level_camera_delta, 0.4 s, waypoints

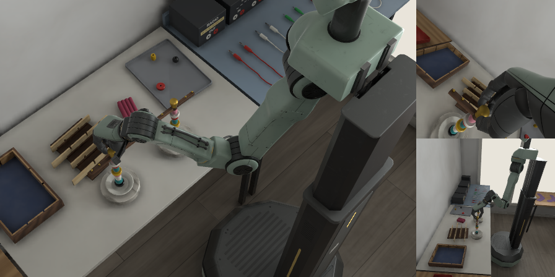R -253 1475 847, 0 100 -1, -79 0 61, 17, tips 19 38 148, 32 75 149, 7 72 149, -13 52 68. Base. Camera 1726, 2 85 52, 100 -2 0

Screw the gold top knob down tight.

R500497500500500500505t501497500i500503500m500503500r500499500 B500500500
